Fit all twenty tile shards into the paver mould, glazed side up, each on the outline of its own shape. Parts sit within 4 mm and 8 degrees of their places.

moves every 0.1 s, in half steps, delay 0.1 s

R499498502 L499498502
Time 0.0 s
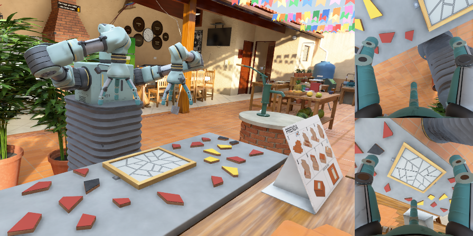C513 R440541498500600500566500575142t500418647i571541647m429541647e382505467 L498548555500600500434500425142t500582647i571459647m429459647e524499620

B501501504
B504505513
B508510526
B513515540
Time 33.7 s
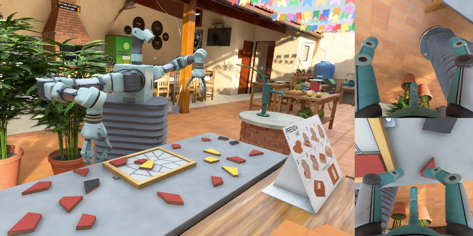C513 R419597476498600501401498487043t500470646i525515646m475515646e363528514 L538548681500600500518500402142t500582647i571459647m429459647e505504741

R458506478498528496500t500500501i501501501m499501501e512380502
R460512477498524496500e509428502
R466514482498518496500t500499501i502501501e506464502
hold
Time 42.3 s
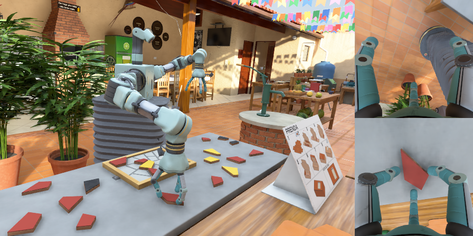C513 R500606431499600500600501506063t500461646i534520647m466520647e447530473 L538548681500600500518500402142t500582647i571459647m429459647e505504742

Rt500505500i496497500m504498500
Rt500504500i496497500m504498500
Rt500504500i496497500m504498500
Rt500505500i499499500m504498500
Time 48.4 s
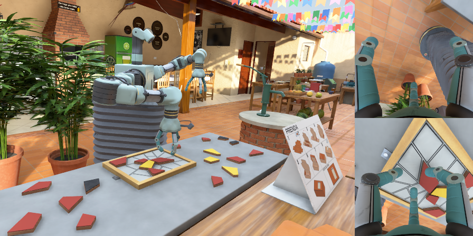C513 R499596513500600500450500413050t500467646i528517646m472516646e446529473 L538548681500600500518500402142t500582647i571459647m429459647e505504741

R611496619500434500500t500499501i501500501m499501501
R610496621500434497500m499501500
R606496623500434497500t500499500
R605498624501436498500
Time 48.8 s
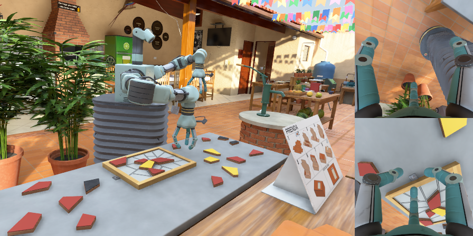C513 R518596532500600500485500401050t500467647i528516647m472517647e476527481 L538548681500600500518500402142t500582647i571459647m429459647e504504742

R604498626500436500500
R602498627500436500500
R601496629500434500500
R600496630501434498500 L497498500
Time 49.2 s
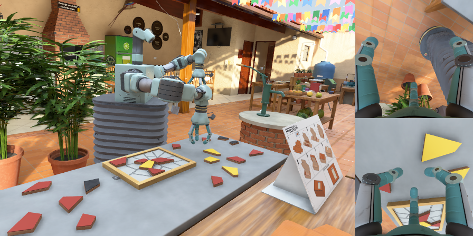C513 R535596553500600500521500402051t500467647i529516647m471517647e501526496 L538548681500600500518500402142t500582647i571459647m429459647e504504742

R597496630501434498500
R596498632501436498500
R594498631501436498500
R593500632500436500500
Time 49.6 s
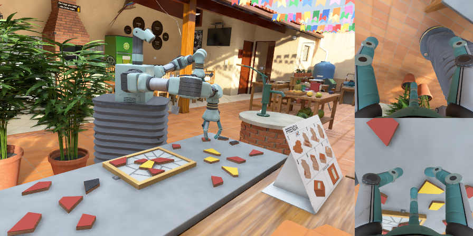C513 R552596574500600500555500416051t500467647i529516647m471517647e518524517 L538548681500600500518500402142t500582647i571459647m429459647e504504742

R588504631500436500500
R581508628501438498500
R571510614501444498500
R553514589501456498500
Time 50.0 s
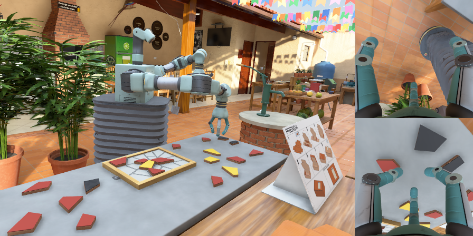C513 R567597595499600500581500441051t500467647i529516647m471517647e528524541 L538548682500600499518500402142t500582647i571459647m429459647e504504742

R535516561501470498500
R520514532
hold
hold
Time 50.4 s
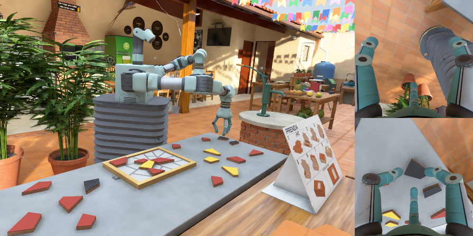C513 R573600605499600500589500455051t500467647i529516647m471517647e530526551 L538548682500600499518499402142t500582647i571459647m429459647e504504742

hold
hold
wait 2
R495496496
hold
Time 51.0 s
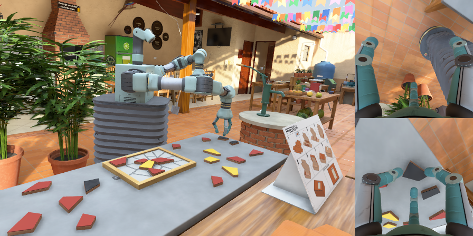C513 R573600605500600500589500455051t500467647i529516647m471517647e530526551 L538548682500600499518499402142t500582647i571459647m429459647e504504742

hold
hold
R497498497
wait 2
R498518496500498500500
R500536497
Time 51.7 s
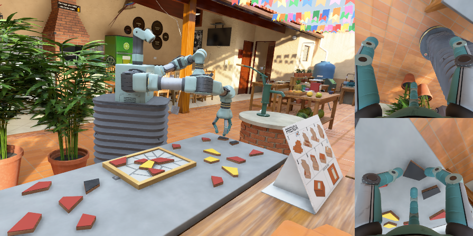C513 R573600605500600500589500455051t500467647i529516647m471517647e530526550 L538548681500600499518499402142t500582647i571459647m429459647e504504742

R500544497
R498536499t500504500i496498500m503498500
R497520497501500498500t500505500i495497500m504497500
Rt500505500m504497500
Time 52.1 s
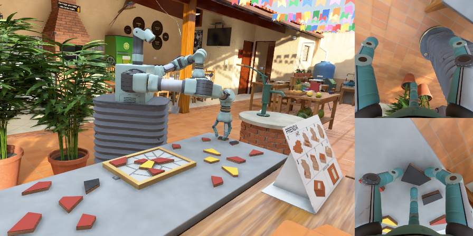C513 R573606605499600500590500456048t500468647i527516647m472516647e530531551 L538548681500600499518499402142t500582647i571459647m429459647e504504742

Rt500505500i495497500m504497500
Rt500505500i495497500m504498500
Rt500501500i499499500m501500500
Rt500503499i495497498m505497498
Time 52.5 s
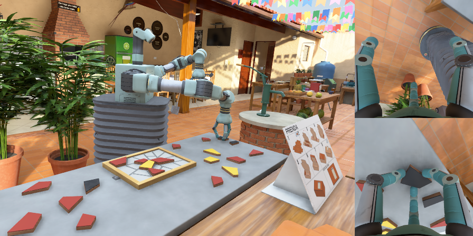C513 R573607605500600500590500456040t500472647i524514648m475514647e530531551 L538548681500600499518499402142t500582647i571459647m429459647e504504742

R498498499t500505498i492496496m508495497
R498496499
R498482499m507496497
R495468496
R493454484501508498500t500505498
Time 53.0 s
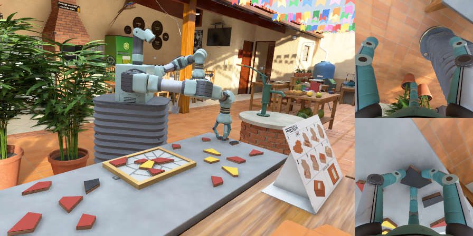C513 R573606605500600500590500456038t500473647i523513646m476513646e530530551 L538548681500600499518499402142t500582647i571459647m429459647e504504742

R490448463501520498500
R480446424503540497500
R469446388503560497500
R455460358505576497500e450488351
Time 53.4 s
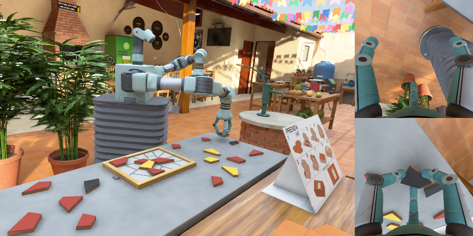C513 R572598598501600501583500445038t500473646i523513646m476513646e528524539 L538548682500600499518499402142t500582647i571459647m429459647e504504742

R443472343505584497500e433500340
R433488340507588498500
R426494342507590498500
R418496345508590499500
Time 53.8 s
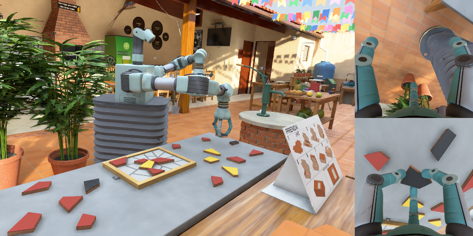C513 R563594573504600503549501413038t500473646i523513646m476513646e516525513 L538548681500600499518499402142t500582647i571459647m429459647e504504742

R411496350510590498500
R403498354511590499500
R398498357511590499500
R390498364512590502500i494497498m508497498
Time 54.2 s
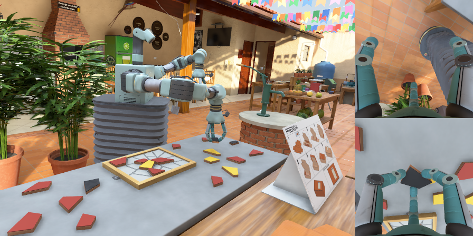C513 R549594549508600506501506400038t500473646i523513646m476513646e494528491 L538548681500600499518499402142t500582647i571459647m429459647e504504742

R385498370512590502500
R378498375513590503500
R373498381513590503500
R369498385515590504500
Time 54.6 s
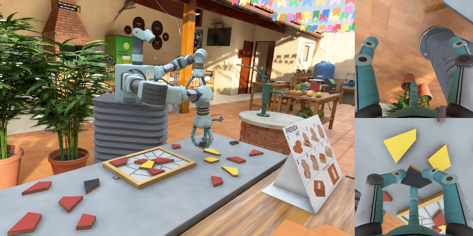C513 R530594528511599508452513413038t500473646i523513646m476514647e466530477 L538548681500600499518500402142t500582647i571459647m429459647e504504742

R364498391516590503500
R360496396516590503500
R355496402517588504500
R353496408516588506500
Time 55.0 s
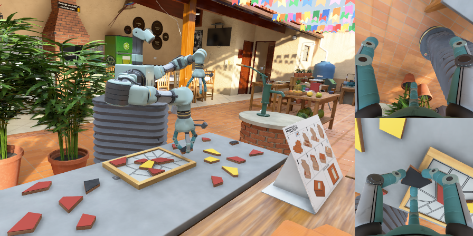C513 R508594510514598511416518449038t500473646i523513647m476514647e432529474 L538548681500600500518500402142t500582647i571459647m429459647e504504742

R350498411518588507500e306490539
R348500417518588507500e312496557
R347500421520588507500e323500571
R352504431520582507500e341500578
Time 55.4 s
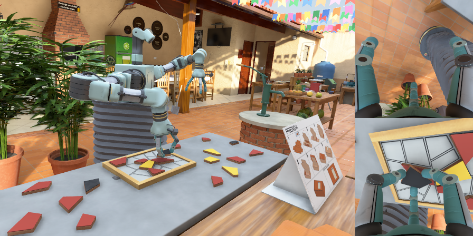C513 R484594496518598513402518497038t500473646i523513647m476514647e401527482 L538548681500600500518500402142t500582647i571459647m429459647e504504742

R364504441518574507500e372502575
R395506457513556506500
R428506471509540505500
R459506484506522502500
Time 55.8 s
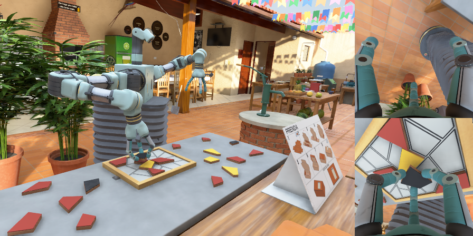C513 R464595486520597515408513537038t500473646i523513647m476514647e383528493 L537548681500600500518500402142t500582647i571459647m429459647e505504741

hold
hold
hold
hold
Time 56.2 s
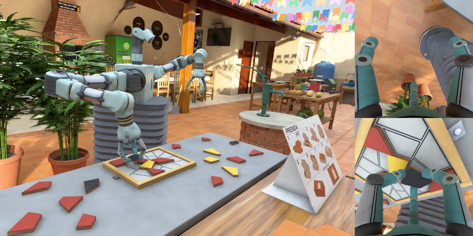C513 R460596485521597516411512543038t500473646i523513647m476514647e381528494 L538548681500600500518500402142t500582647i571459647m429459647e505504741

hold
hold
R499498504
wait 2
R500496503
hold
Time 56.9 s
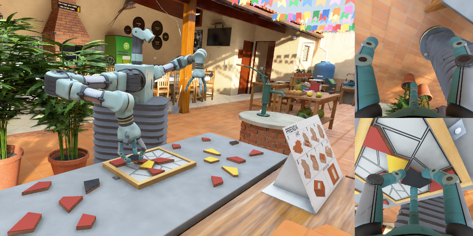C513 R460596485521597516411512543038t500473646i523513647m476514647e381528494 L538548681500600500518500402142t500582647i571459647m429459647e505504741

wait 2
R499506502498498499500t500504499i494498498m506497497
R499514502t500503499m506497498
R499522502
R499524502498498499500i495498499m505497498
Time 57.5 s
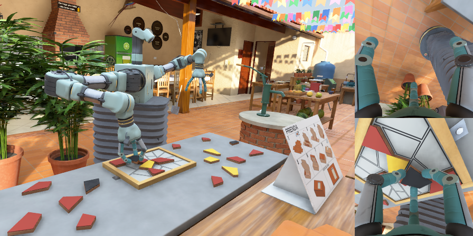C513 R461598485521597515410513542038t500473646i523513647m476514646e381528494 L538548681500600500518500402142t500582647i571459647m429459647e505504741

R498520499
R498514499t500502499i497499499m504498499
Rt500501500i499499500m501499500
R499502502t500499500i501500500m499500500
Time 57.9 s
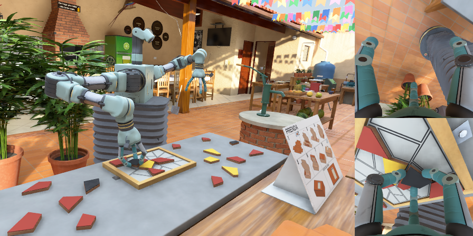C513 R461601485521597515410513542039t500473646i524514647m476514647e382529494 L538548681500600500518500402142t500582647i571459647m429459647e505504741

Rt500498500i502501500m498501500
Rt500497500i503502500m497502500
Rt500497500
hold
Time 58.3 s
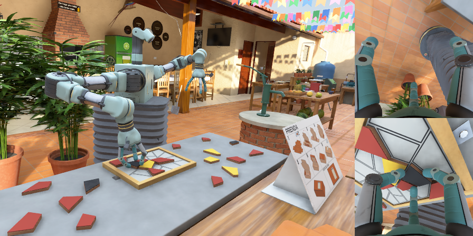C513 R461602485521597515410513542045t500470647i526515647m473515647e382529494 L538548681500600500518500402142t500582647i571459647m429459647e505504741

hold
Rt500499500i501501499
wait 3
R499484502
R499472502
R497462503499500502500
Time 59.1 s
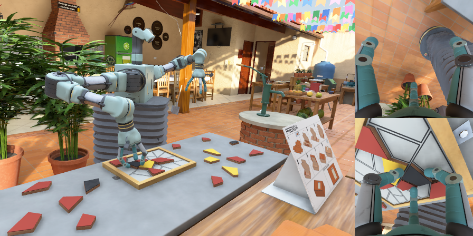C513 R461601485521597515410513542048t500468647i528516646m472516647e382529494 L538548681500600500518500402142t500582647i571459647m429459647e505504741

R497456503495500506500e505484497
R499448502490500515500
R500442503485500521500
R502440504481500526500
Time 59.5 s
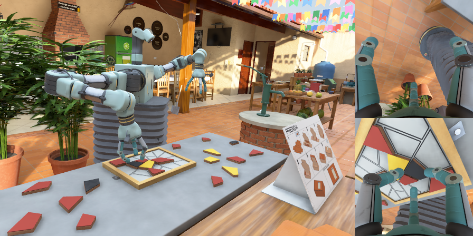C513 R461594485517598512410510541048t500468647i528516646m472516647e384524493 L538548681500600500518500402142t500582647i571459647m429459647e505504741

R502446504481500526500
R502458504485500521500
R500472503490500515500
R499484502
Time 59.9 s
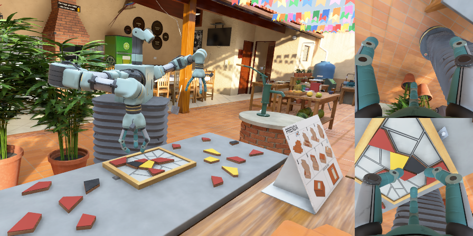C513 R461586485503600502409502541048t500468647i528516646m472516647e390517489 L538548681500600500518500402142t500582647i571459647m429459647e505504741

R497492500496500505500
hold
hold
hold
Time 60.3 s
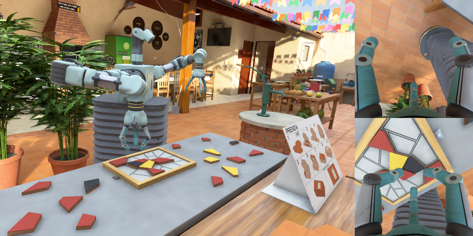C513 R461585485500600500409500541048t500468647i528516646m472516647e391516489 L538548681500600500518500402142t500582647i571459647m429459647e504504741

B499499500
B494496500
B485489500
B474481501
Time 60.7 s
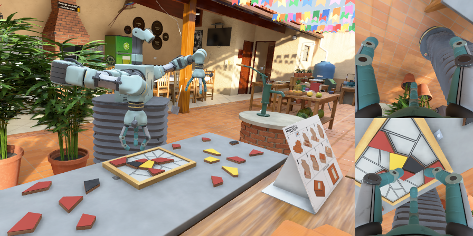C513 R460585485500600500409500541048t500468647i528516646m472516647e388516487 L537549681499600499518499402142t500582647i571459647m429459647e502504740

B464473501
B456467501
B450464501
B447462501
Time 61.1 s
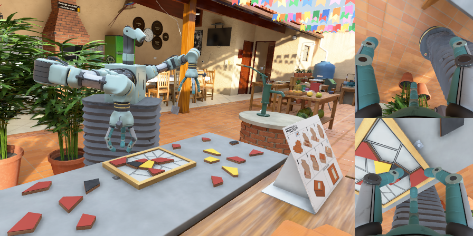C513 R442585474500600500409500541048t500468647i528516646m472516647e369516476 L519548670500600499518499402142t500582647i571459647m429459647e483504729

B448462501
B451463501
B455467502
B462472501
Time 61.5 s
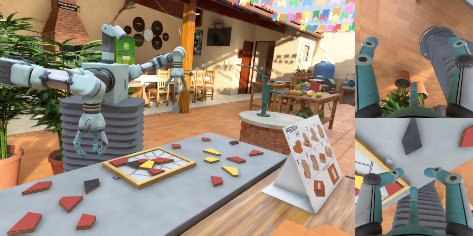C513 R420585460500600500408500540048t500468647i528516646m472516647e349516461 L496548656500600500518500402142t500582647i571459647m429459647e461504715

B472479501
B482487500
hold
hold
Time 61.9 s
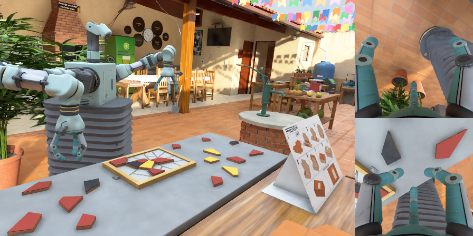C513 R409585453501600500408501540048t500468647i528516646m472516647e340516456 L484548649500600500519500402142t500582647i571459647m429459647e451504710

hold
hold
hold
hold
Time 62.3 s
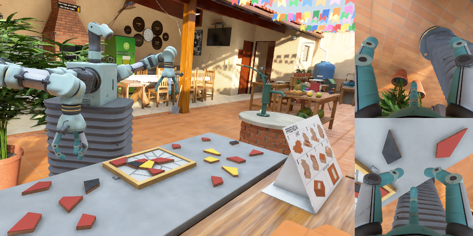C513 R411585454500600500408500540048t500468647i528516646m472516647e340516456 L486548650500600499519500402142t500582647i571459647m429459647e452504710

hold
hold
hold
R499500489500506500500t500495500i504502500m496503500
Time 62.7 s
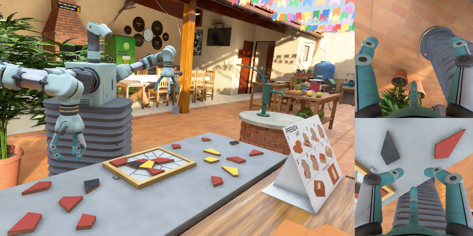C513 R410585453500600500408500540048t500468647i528516646m472516647e340516456 L485548650500600500519500402142t500582647i571459647m429459647e452504710

R494504469500516500500t500492500i507504500m493504500
R491514435500532500500
R491522404500548500500i504502500m496502500
R490528377500560500500e516520487
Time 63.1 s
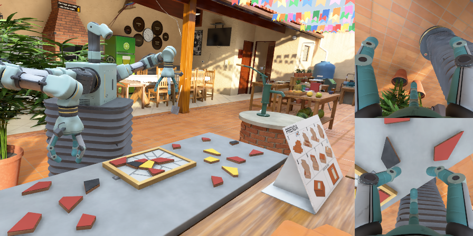C513 R409586447500600500413500550062t500461647i534519646m466519647e340517456 L485548650500600500519500402142t500582647i571459647m429459647e452504710

R489530363500566500500e525524482
R489532358499568502500e535528477
R489532358497570500500
R487532356497572500500
